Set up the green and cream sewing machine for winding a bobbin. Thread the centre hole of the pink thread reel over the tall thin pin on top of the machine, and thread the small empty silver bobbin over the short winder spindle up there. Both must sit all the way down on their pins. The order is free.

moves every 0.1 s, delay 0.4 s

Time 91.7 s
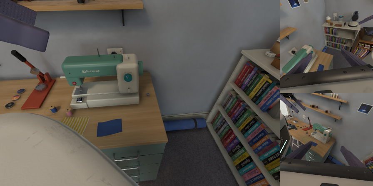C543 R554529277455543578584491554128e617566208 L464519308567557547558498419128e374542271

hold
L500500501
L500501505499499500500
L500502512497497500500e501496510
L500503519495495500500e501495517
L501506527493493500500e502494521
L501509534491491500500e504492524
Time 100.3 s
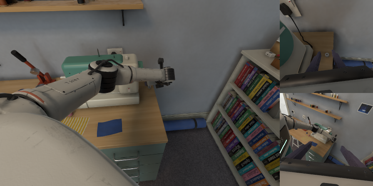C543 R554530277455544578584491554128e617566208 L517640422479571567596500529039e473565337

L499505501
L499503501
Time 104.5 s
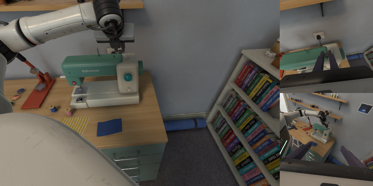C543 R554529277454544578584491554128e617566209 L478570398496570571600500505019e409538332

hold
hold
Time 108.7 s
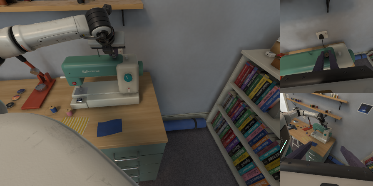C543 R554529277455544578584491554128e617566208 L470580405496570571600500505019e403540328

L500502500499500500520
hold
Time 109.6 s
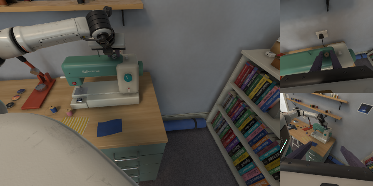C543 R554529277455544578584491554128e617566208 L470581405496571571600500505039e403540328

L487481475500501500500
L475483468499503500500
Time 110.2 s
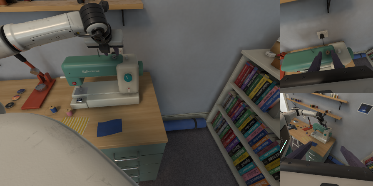C543 R554529277454544578584491554128e617566208 L466574396497571571600500504039e396539321

L458517475498504501500e475508441
L461523476498503500506e482506442
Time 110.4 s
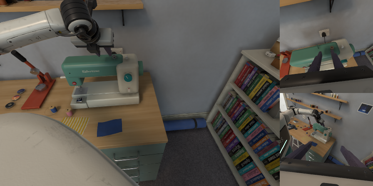C543 R554529277454543578583491554128e617566208 L457573390500571570600500501039e388539311

L464529478497503500500e487505444
L467533480498504500500e492504445
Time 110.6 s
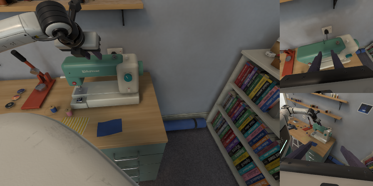C543 R554529277454543578584491554128e617566209 L448574384502572569600500497047e381541298

L469537481498504500500e497504451
L471540482498504500500
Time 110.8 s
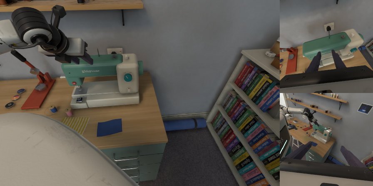C543 R554529277454543578583491554128e617567209 L439579378503573568600501494053e376543285

L474542485498504500500
L476543485498504501500
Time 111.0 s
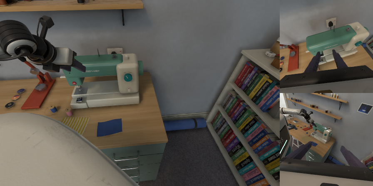C543 R554529277454543578584491554128e617566208 L431586374505574567600500492053e374544272

L477543486498504501500e502493484
L479543487498504500500e500481495
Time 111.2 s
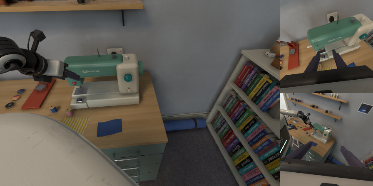C543 R554530277454543578584491554128e617567208 L424595369507575566599500489053e374545262

L482539489498504500500e499478504
L486534490498503500500e499488506
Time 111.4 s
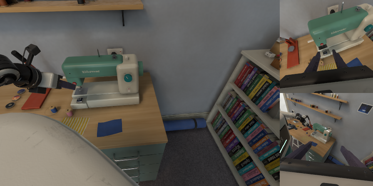C543 R554530277454543578584491554128e617567208 L418605366509576564599500485053e375545257

L489528492498503500500
L491522494498503500500
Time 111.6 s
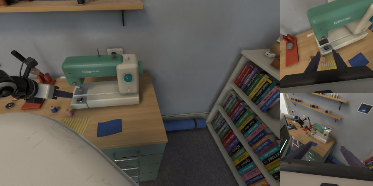C543 R554530277455543578584491554128e617567208 L414614363511577563598500482053e375541255

L493517496
L496511497
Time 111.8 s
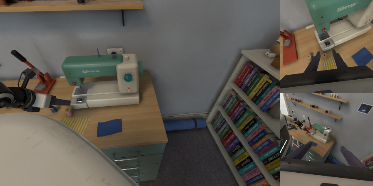C543 R554530277455544578584491554128e617567208 L410623361513578562598500479053e375538256

L498505498
hold
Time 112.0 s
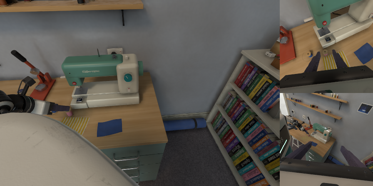C543 R554530277455544578584491554128e617567208 L407628359515578560597500477053e375537258

hold
hold
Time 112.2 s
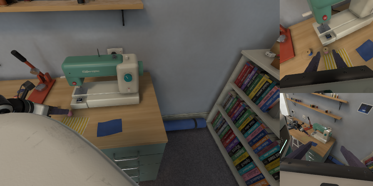C543 R554530277455544578584491554128e617567208 L406632358515579560597500476053e375538258

hold
hold
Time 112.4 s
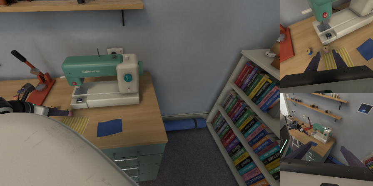C543 R554529277455544578584491554128e617567208 L406632358515579560597500476053e375538258

hold
L501507507500500500496
L503515513500501501494
L504518515
L503518515
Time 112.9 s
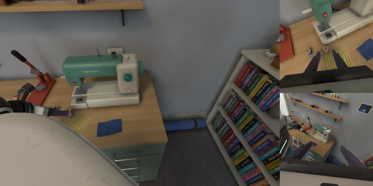C543 R554529277455544578584491554128e617567208 L406632358515579560597500476053e375538258

L503516513
L502513511
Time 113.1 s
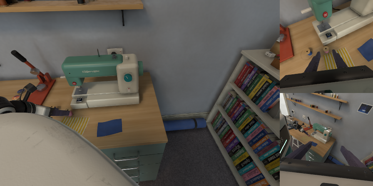C543 R554529277455543578584491554128e617567208 L407636361515579560597500475053e374541262

L501510508
L502506505
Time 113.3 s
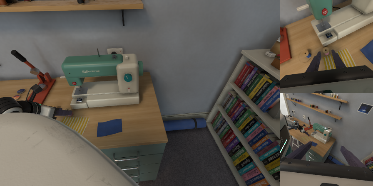C543 R554529277455544578584491554128e617567208 L407640364515579560597500475047e374545265

L501503502
hold
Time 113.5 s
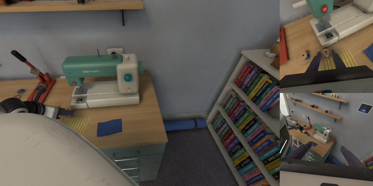C543 R554529277455544578584491554128e617566208 L408643367515579560597500475047e374548268

hold
L500500500500500500460
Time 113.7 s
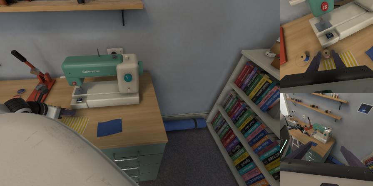C543 R554529277455544578584491554128e617566208 L408644368515579560597500475047e375550269

L500500500500500500460
L500500500500500500460
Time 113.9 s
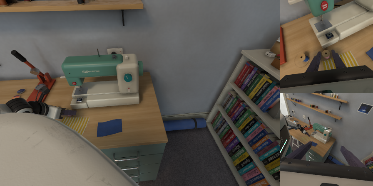C543 R554530277455544578584491554128e617567208 L408645368515579560597500475047e375550270

L500500500500500500461
hold
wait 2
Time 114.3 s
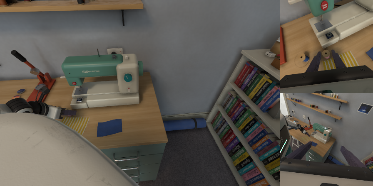C543 R554530277455544578584491554128e617567208 L408645368515579560597500475030e375550270

hold
hold
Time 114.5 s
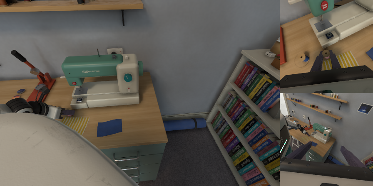C543 R554530277455544578584491554128e617567208 L408645368515579560597500475028e375550270

hold
L499490496
L499478491
L501466489
L505457490500499500500
L511454496
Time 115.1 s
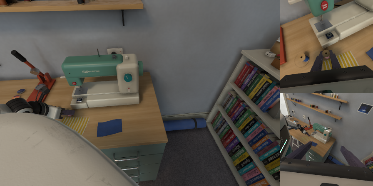C543 R554530277455544578584491554128e617567208 L408643367515579560597501475028e375549268

L517454504
L521455508500499499500
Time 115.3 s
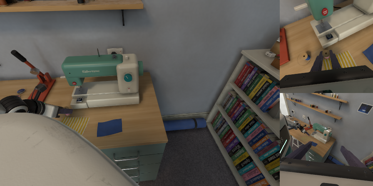C543 R554530277455544578584491554128e617567208 L408636365515579560597501475028e374543265

L521456510
L521456510501499500500
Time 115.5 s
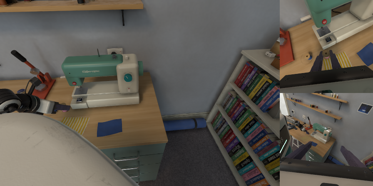C543 R554530277455543578584491554128e617567208 L410625364514579560597501476028e374538262

L522456510e500498510
L522457511500499500500e500499516
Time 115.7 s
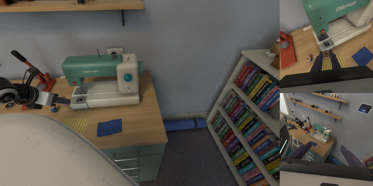C543 R554530277455544578584491554128e617567208 L415615365514579560597500477028e374535262

L522457512e500500521
L523458514500499500500
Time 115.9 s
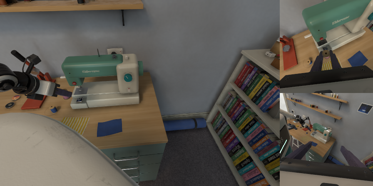C543 R554530277455544578584491554128e617567208 L419605367513579560597500478028e374533264

L523459517
L523461520501499500500
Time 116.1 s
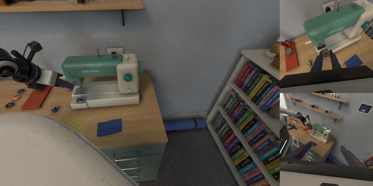C543 R554529277455543578584491554128e617566209 L424595370513579560598500479028e374532267

L523463523
L523468529500499500500
